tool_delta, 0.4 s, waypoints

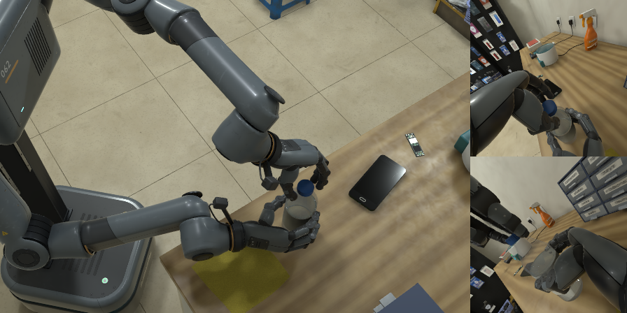R 142 1032 533, 63 20 75, 77 0 -64, 57, tips 17 9 124, 27 82 125, 6 83 124, -16 82 121. L 144 941 534, 18 97 -18, -86 7 -50, 39, tips 17 -19 123, 26 -74 125, 6 -75 124, -13 -40 65. Camera 1121, 1 84 54, 100 -1 0

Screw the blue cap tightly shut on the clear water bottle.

R500501500500500500485t504541490i501478497m500487498r496495499 L498501500500500500499t500500500i500500500m500501500r500500501
